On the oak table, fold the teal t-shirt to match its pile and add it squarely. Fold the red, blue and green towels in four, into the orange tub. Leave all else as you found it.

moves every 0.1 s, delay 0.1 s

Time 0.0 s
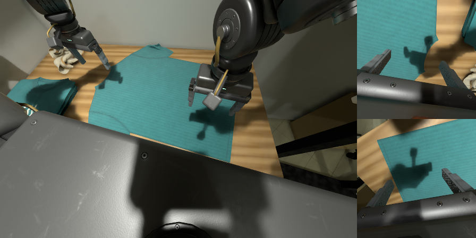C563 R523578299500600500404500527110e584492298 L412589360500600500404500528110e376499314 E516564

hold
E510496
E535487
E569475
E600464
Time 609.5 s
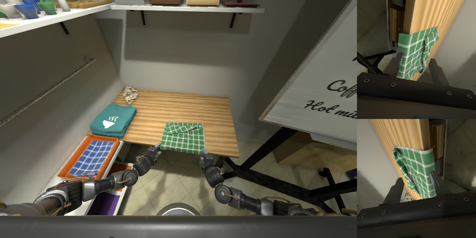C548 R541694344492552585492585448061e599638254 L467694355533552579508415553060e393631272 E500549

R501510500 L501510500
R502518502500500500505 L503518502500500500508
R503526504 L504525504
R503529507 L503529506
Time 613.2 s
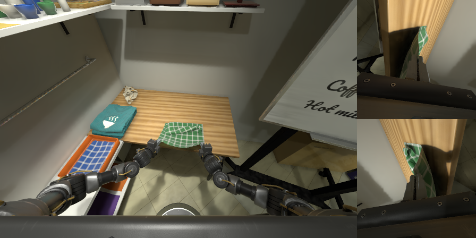C548 R540686361491546588493588453003e597637264 L466686367532546583507412546002e395629277 E500549

R494461516506499500500 L494461507506499499500
R494461516506499499500 L494462507506499500500
R494460516506499499500e502494515 L493460507507499500500
R494461515506499500500 L494460506507499499500
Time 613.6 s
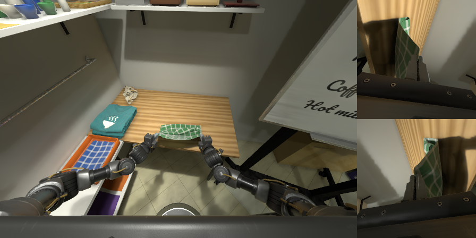C548 R538670367490539592495592461003e598635268 L463670369531539587506408539002e389625279 E500549

R495460515507499500500 L494460506507499499500
R496460512507499500500 L496460505506499500500
R497458511507499500500 L496458505507498500500
R497458509507499499500 L497457504507498499500
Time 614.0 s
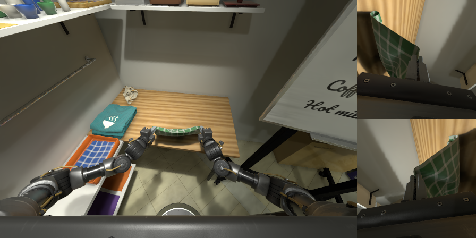C548 R536654372488530595495595469003e599632273 L461654372530531590505405531002e384622279 E500549

R497457508508499499500 L498457503508499499500e495493504
R497457506508499500500 L497458503508499499500e495493505
R498457506508499500500 L497458503508499499500e497495505
R498457506508499499500 L498457502508498499500e499497504
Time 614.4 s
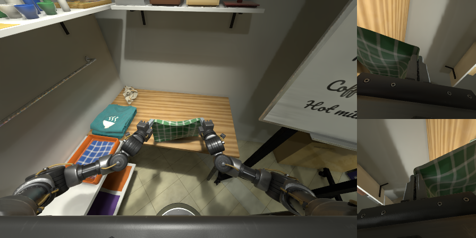C548 R535637375487521597497598479003e600630277 L460637373529522593503402522002e382619281 E500549

R498457505508498499500 L499456502508498500500
R499457504508498500500e504491513 L499457502508499500500
R499457503508499500500e503491513 L499457501508499499500
R499457502508499500500e501492512 L499457501508499499500
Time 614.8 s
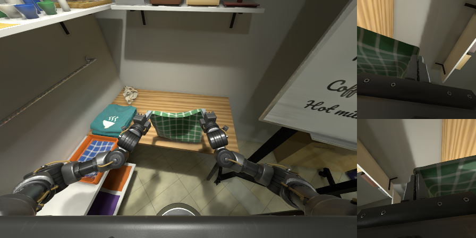C548 R534620377485511598498599489003e601627282 L459620374527512596502401511002e381618283 E500549

R499457501508499499500 L500457501508498499500
R500457500508499499500 L500457500508498500500
R500457498507499500500 L500456499508498500500
R502457497507499500500 L501457498507499499500
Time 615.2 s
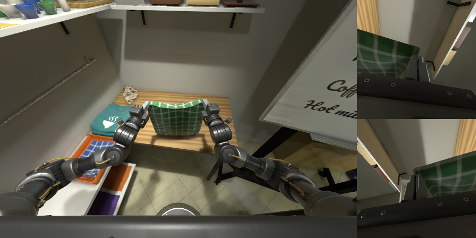C548 R534603378484500599499600499003e601624286 L459603374525501597501400501002e383617286 E500549

R502457495507498500500 L502457498507499499500e507496512
R502459493507498499500 L503458497507499499500e509497513
R503458492507499499500 L503458497507499500500e512499513
R505458491507499500500 L503458496507499500500e515501513
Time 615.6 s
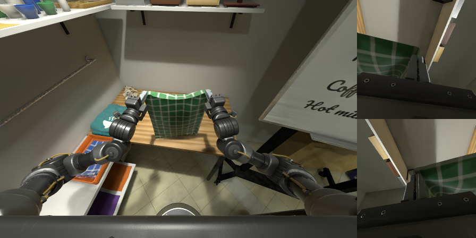C548 R535586375482491598500600509003e602621290 L460586373524492597500400492002e385616290 E500549

R505458489506499500500 L504459495507499499500e518501514
R505460488506499500500 L504460495507498499500e519500515
R504468490505499500500 L504468496505499500500e518500511
R503478493504500500500 L503477497504499500500e513501508
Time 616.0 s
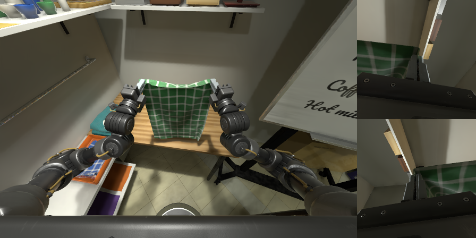C548 R537569371480484597500599517003e602618294 L461570371522484596500401483002e392616296 E500549

R501488496 L501489498
R500496499501500500500 L500496499
R499499500
hold
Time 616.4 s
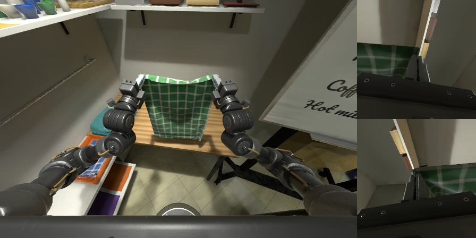C548 R537565370480481596500598519003e601618295 L462565370521481596500402481002e395616298 E500549

hold
hold
hold
hold
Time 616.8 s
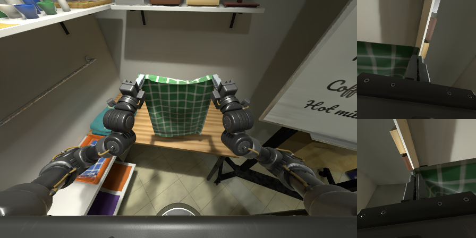C548 R537565370480481596500598519003e601618295 L462565370521481596500402481002e395616298 E500549

hold
hold
hold
hold
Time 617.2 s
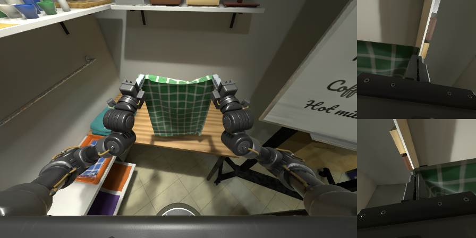C548 R537565370480481596500598519003e602618295 L462565370521481596500402481002e395616298 E500549

hold
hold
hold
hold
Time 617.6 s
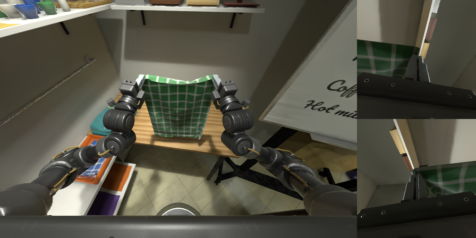C548 R537565370480481596500598519003e602618295 L462565370521481596500402481002e395616298 E500549

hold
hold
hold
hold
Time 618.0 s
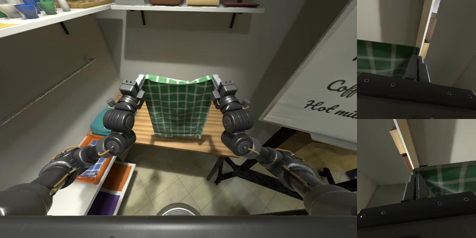C548 R537565370480481596500598519003e602618295 L462565370521481596500402481002e395616298 E500549

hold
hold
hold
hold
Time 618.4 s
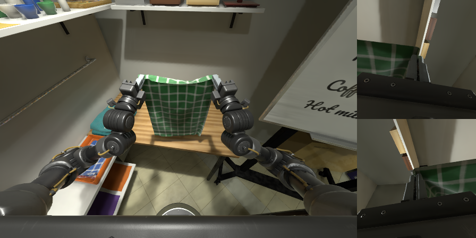C548 R537565370480481596500598519003e602618295 L462565370521481596500402481002e395616298 E500549

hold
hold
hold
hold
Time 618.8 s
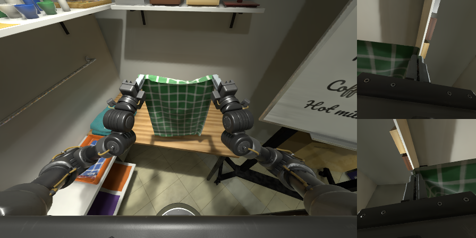C548 R537565370480481596500598519003e602618295 L462565370521481596500402481002e395616298 E500549

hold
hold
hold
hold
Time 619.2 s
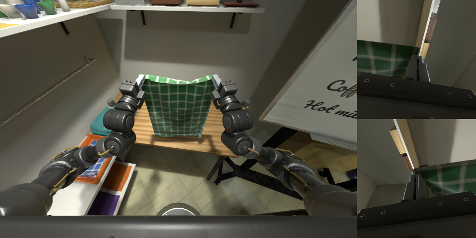C548 R537565370480481596500598519003e602618295 L462565370521481596500402481002e395616298 E500549

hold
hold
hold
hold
B502500499
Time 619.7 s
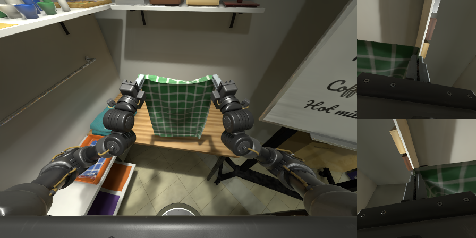C548 R537565370480481596500598519003e602618295 L462565370521481596500402481002e395616298 E500549

B512500499
B527500499
L500502505 B541500500
B550500501
